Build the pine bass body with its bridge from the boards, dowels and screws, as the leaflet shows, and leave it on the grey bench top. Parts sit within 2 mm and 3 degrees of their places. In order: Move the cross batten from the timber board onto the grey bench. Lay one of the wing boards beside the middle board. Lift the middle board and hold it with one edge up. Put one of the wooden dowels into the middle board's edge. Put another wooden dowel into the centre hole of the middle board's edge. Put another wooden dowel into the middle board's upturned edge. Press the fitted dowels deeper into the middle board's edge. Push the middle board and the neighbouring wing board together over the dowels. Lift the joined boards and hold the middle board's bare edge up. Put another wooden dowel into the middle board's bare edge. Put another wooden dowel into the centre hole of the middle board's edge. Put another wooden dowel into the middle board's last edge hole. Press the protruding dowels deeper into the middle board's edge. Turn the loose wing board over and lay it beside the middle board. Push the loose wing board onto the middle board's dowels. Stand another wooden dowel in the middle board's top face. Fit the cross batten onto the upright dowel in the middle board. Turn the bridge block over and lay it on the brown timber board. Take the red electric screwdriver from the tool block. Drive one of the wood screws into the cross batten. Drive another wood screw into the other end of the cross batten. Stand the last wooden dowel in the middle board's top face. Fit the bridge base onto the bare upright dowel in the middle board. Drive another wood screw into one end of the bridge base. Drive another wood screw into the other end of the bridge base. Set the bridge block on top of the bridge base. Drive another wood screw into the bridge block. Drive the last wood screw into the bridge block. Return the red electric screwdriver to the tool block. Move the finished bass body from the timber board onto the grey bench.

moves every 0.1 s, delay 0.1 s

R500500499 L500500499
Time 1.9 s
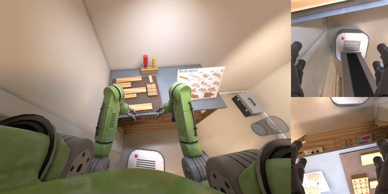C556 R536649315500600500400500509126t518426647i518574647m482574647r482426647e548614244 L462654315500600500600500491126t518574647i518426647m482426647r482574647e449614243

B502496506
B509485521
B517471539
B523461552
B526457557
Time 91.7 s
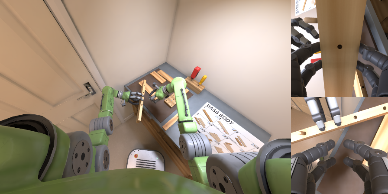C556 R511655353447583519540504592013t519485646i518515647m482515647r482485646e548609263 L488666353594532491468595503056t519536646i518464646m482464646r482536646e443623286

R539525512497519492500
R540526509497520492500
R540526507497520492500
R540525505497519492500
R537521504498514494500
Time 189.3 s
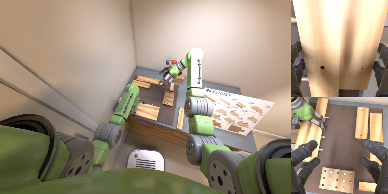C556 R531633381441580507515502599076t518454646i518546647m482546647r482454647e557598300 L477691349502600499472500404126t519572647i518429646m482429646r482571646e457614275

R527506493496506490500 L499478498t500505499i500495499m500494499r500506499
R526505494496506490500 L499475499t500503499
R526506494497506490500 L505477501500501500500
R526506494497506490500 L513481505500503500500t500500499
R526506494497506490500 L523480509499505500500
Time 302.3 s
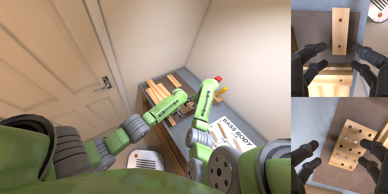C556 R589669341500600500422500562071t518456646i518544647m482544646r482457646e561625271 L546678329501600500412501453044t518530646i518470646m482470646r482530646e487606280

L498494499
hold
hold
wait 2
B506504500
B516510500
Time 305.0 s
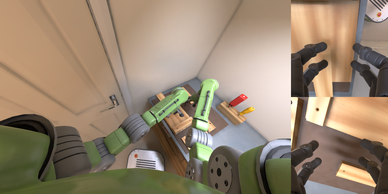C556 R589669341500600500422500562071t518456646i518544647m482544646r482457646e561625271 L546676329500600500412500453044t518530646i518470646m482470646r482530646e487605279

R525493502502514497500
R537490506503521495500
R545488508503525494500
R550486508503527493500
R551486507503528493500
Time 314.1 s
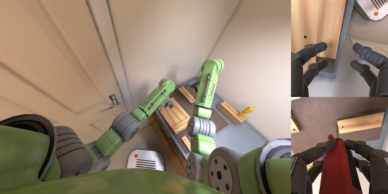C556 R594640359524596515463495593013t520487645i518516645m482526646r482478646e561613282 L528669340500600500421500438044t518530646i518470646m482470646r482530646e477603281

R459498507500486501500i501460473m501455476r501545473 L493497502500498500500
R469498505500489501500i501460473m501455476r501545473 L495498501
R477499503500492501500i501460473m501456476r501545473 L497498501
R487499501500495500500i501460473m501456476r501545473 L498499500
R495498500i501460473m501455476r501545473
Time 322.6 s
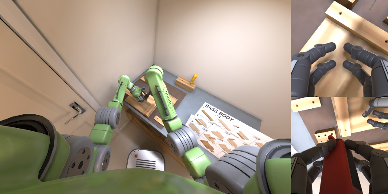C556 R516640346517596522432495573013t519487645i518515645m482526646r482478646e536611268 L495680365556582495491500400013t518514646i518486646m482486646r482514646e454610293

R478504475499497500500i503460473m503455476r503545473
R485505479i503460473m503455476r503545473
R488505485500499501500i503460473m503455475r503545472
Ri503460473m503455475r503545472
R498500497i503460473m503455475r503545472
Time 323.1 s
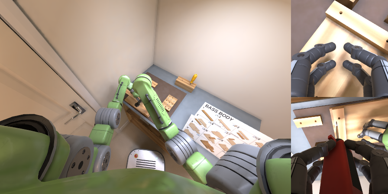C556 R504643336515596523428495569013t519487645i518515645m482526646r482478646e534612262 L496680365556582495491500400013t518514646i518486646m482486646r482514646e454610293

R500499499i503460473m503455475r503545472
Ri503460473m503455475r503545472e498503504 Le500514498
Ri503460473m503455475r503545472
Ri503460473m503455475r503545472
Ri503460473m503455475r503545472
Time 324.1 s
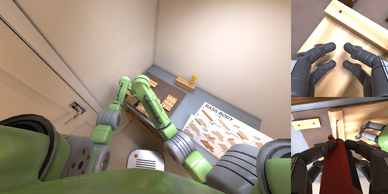C556 R502644336515596523428495569013t519487645i518515645m482526646r482478646e533612263 L496682365556583495491500400013t518514646i518486646m482486646r482514646e454615292

R500503499i503460473m503455475r503545472 L501505499500500500500
R501503498i503460473m503455475r503545472 L500505498
R501504498i503460473m503455475r503545472 L500504498
R501504498i503460473m503455475r503545472 L500504499
R501505499i503460473m503455475r503545472 L501503499
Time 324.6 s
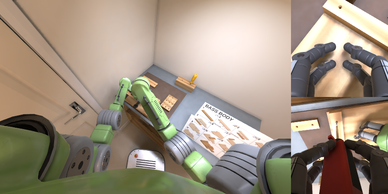C556 R502647336515596523428494569013t519487645i518515645m482526646r482478646e534614262 L496685365556582495491500400013t518514646i518486646m482486646r482515646e454616293

R500507499i503460473m503455475r503545472 L500505499
R500507499i503460473m503455475r503545472 L500506499
R500507499i503460473m503455476r503545473 Lm500499501
R501507499499500499500i503460473m503455476r503545473 L500507498
R502507499i503460472m503455475r503545472 L500508498m500498501r500498501
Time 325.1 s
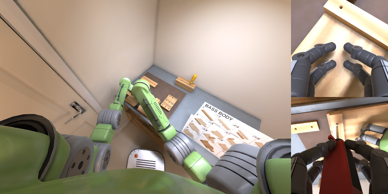C556 R502651337515596524428494569013t519487645i518516645m482526646r482478646e534616263 L496685366556582495491500400013t518514646i518486646m482487646r482516646e454616294

R502509498i503460473m503455476r503545473
R502512497498500499500i503460473m503455475r503545472
R502514497497500499500i503460473m503455475r503545472
R503516498t500527484i500460474m500455476r500544474 Lm500498501
Re500508501
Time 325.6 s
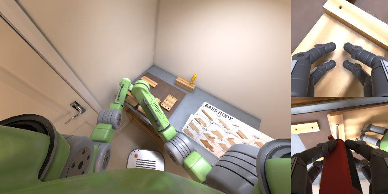C556 R502651337515596524428494569013t519487645i518516645m482526646r482478645e534617263 L496685367556583496491501400013t518514646i518486646m482486646r482514646e454616295

Lm500498502
R503515498
Lr500499501
hold
R504515498
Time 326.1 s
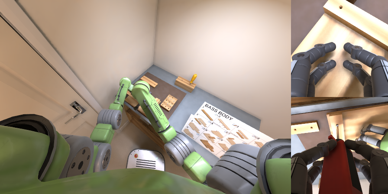C556 R502652337515596525428493569011t520488644i518516645m482526646r482478645e534618263 L496685367556583496492501400013t518514646i518486646m482486647r482515647e455616295

R504515497495501498500
hold
R504515498 Lm500497501r500498501
R504515498
R504515498 Lm500496501
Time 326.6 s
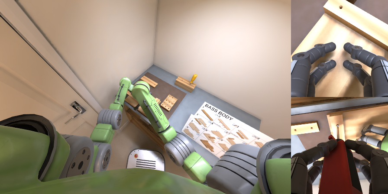C556 R502652337515596525428494569011t520489644i518516645m482526646r482478645e535618263 L496685366556583496491501400013t518514646i518486646m482486647r482515647e455616295

R504516498
R504516498
R504516498
R504516498
R504517498
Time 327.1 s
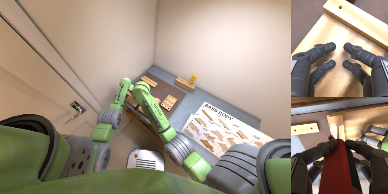C556 R502653337515596525428493569011t520489644i518516645m482526646r482478645e535618263 L496685366556583496491501400013t518514646i518486646m482485647r482514647e455616295

hold
hold
hold
R504516498 Lr500500501
R504517498
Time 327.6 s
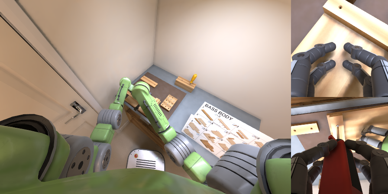C556 R502653337515596525427493569011t520489644i518516645m482526646r482478645e535618262 L496685366556583496491500400013t518514646i518486646m482485647r482514647e455616295

hold
R504517498
hold
hold
R504517498
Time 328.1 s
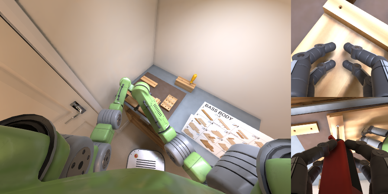C556 R502654337515596525427494568011t520489644i518516645m482526646r482478645e535619262 L496685366556583496491501400013t518514646i518486646m482485647r482514647e455616295

Lr500501500
hold
hold
R505516498 Lm500497502
R505517498 Lr500500501
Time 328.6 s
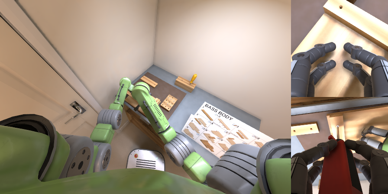C556 R502654337515596525427494568011t520489644i518516645m482526646r482478645e535619262 L496685366556582496491501400013t518514646i518486646m482486646r482515646e455616295

hold
Lm500496502
hold
R504517498
Lr500499501
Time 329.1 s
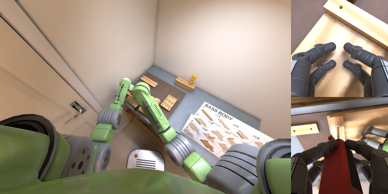C556 R502654337515596525427494568011t520489644i518516645m482526646r482479645e535619262 L496685367556582496491501400013t518514646i518486646m482486646r482515646e455616295

R504518498
Lm500495502
hold
hold
R505517498 Lr500500501
hold
hold
hold
hold
R504518498
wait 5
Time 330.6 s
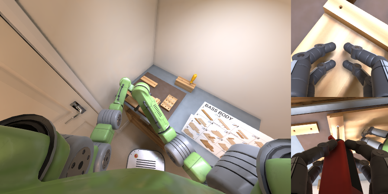C556 R502654337515596525426494568011t520489644i518516645m482526646r482479645e535619262 L496685367556582496491501400013t518514646i518486646m482486647r482514647e455616295

Lr500501501
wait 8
Lm500495502
hold
hold
hold
hold
hold
hold
Lr500502501
hold
hold
hold
hold
R504517498
hold
hold
hold
R505518498 Lm500494502
hold
hold
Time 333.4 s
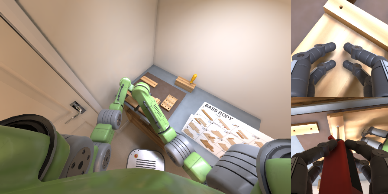C556 R502654337515596525427494568011t520489644i518516645m482526645r482479645e535619262 L496685367556582496491501400013t518514646i518486646m482486647r482515646e454616295

R503513500496502499500
R503508502497502499500
R502503503
R501498503499503500500
R501492502 Lr500501502
R501486501
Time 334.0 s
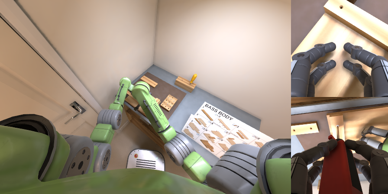C556 R502654337515596524427494568011t520489644i518516645m482526646r482478645e534618262 L496685366556582496491501400013t518514646i518486646m482486646r482515646e454616294

R500482501
R501482502 Lm500493502
R506486508
R514492516 Lr500500501
R527496522
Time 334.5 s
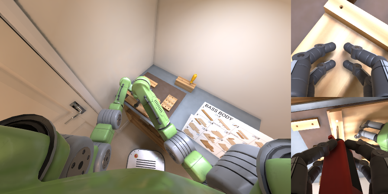C556 R503646339515596524428494569011t520489644i518516645m482525646r482478645e534614264 L496685366556583495491500400013t518514646i518486646m482485647r482515647e454615295

R537498525
R543498523
R546499520
R547500517
R547500514
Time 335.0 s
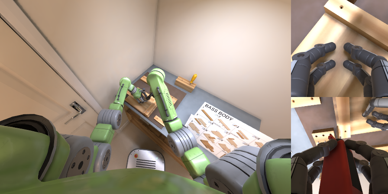C556 R522645350515596523428494569011t520489644i518516645m482525646r482478645e538614270 L496685366556583495491500400013t518514646i518486646m482485647r482515647e454615294

R542505510 Lm500494502
R536509506
R526511503
R517509501
R508505500 Lm500495502
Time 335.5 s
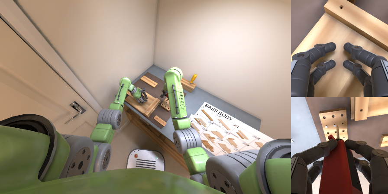C556 R543648355515596523428494569011t520489644i518516645m482525646r482478645e544617271 L496685366556583495491500400013t518514646i518486646m482485647r482515647e454615294

Lr500499501
R500500500
Re499504503
hold
R499499500
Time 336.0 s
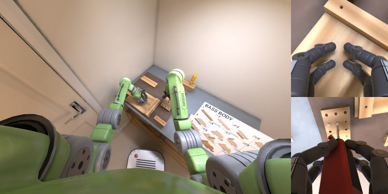C556 R546650355515596524428494569011t520489644i518516645m482525646r482478645e545619270 L496685366556583495491500400013t518514646i518486646m482485647r482515647e454615295

hold
R499502501499500500500
R498505502498500500500
R498505502
R499504501
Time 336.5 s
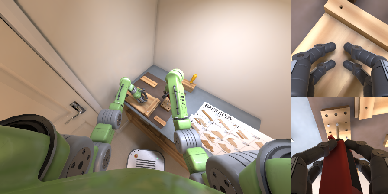C556 R545651356515596522428495569011t520489644i518516645m482525646r482478645e545619271 L496685366556583496491500400013t518514646i518486646m482485647r482515647e454615295

R500505500
R500505499
R500504500 Lr500498500
R500505500
R500506500 Lm500496502
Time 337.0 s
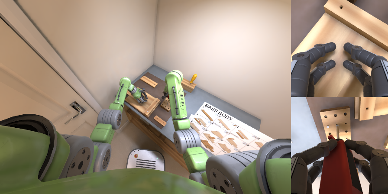C556 R545653356515596522428495569011t520489644i518516645m482525646r482478645e545620271 L496685366556583496491500400013t518514646i518486646m482485647r482515647e454616295

R500505500499500500500
R500500500
R500496500
R500488500
R500479501
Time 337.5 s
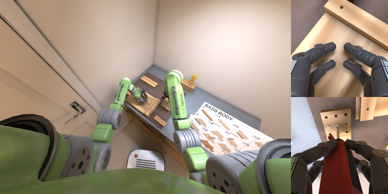C556 R545653356515596521428496569011t520489644i518516645m482525646r482478645e545620271 L496685366556583496492501400013t518514646i518486646m482485647r482515647e454616294

R500474500e500490507 Lm500496503
R498473500e499490508
R491478503
R482486505 Lr500497500
R471492507 Lm500495502r500496500
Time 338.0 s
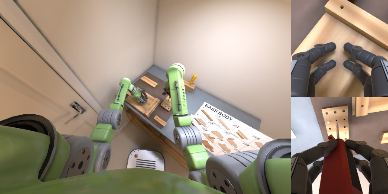C556 R544642356515596522428496569011t520489644i518516645m482525646r482478645e544615274 L496685366556583496492501400013t518514646i518486646m482486647r482516647e454616294

R463495509
R463500509
R468503508 Lm500495502r500496500
R477505506
R484507503
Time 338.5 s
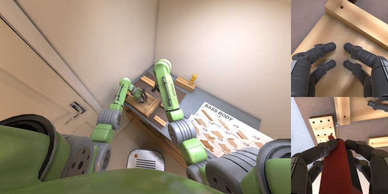C556 R527641360516596521428496570011t521489644i518516645m482525646r482478645e537611279 L496685366556583496492501400013t518514646i518486646m482486647r482515647e454616294

R493505501t497524486i501460474m501456477r501544475 Lm500495501r500496499
Ri501460474m501456477r501544475
R500499501i501460474m501456477r501544475 Lm500495501
Ri501460474m501456477r501544475
Ri501460473m501456476r501544474 Lr500496500
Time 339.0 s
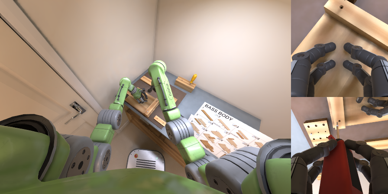C556 R522643361515596521428496569011t520489644i518516645m482525646r482478645e536611280 L496685366556583496491501400013t518514646i518486646m482485646r482515646e454616294

R498500502i501460473m501456476r501544474
R496502504i501460474m501456477r501544475
R497504504i501460474m501456477r501544475 Lm500496502
R499505502i501460474m501456477r501544475
R500504501i501460473m501456476r501544474
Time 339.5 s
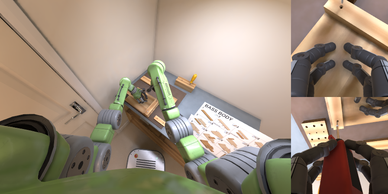C556 R521644363515596521428496569011t520489644i518516645m482525646r482478645e535611281 L496685366556583496491501400013t518514646i518486646m482485646r482514646e454616294

R500503500i501460473m501456476r501544474
R500504500i501460474m501456477r501544475
R500506500i501460474m501456477r501544475
R500507500i501460474m501456477r501544475 Lm500497502
R500507500i501460473m501456476r501544474
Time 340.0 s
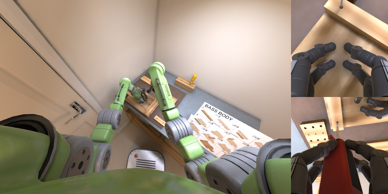C556 R521647363515596521428496569011t520489644i518516645m482525646r482478645e535613281 L496685366556583496491501400013t518514646i518486646m482485646r482514647e454616294

R500507499i501460473m501456476r501544474 Lr500497500
R500508499i501460474m501456477r501544475
R500507499i501460474m501456477r501544475
R500506499i501460473m501456476r501544474
R500508498499499499500i501460474m501456477r501544475
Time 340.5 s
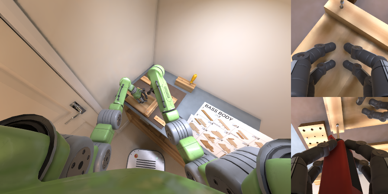C556 R521651363515596522428496569011t520489644i518516645m482525646r482478645e536615280 L496685366556583496491501400013t518514646i518486646m482485647r482515647e454616294

R501510497498499499500i501460474m501456476r501544474
R501513497i501460474m501456476r501544474
R502515497497501500500i501460474m501456476r501544474
R502516497
Lm500498502
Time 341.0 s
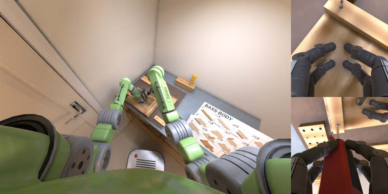C556 R521652363516596522428496569011t520489644i518516645m482526646r482479645e536615280 L496685367556583496491501400013t518514646i518486646m482485647r482514647e454616295

hold
hold
Lm500498501r500499499
R502515497
R502516497496500499500 Lr500499500
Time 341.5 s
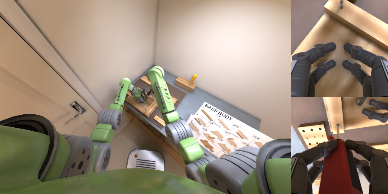C556 R521652362515596523428495569011t520489644i518516645m482526646r482479645e536615279 L496685367556582496491501400013t518514646i518486646m482486647r482513647e454616295

R502516496495500499500
R502517496 Lr500500501
Lm500497502r500501501
R503517496
Lm500497502r500502501
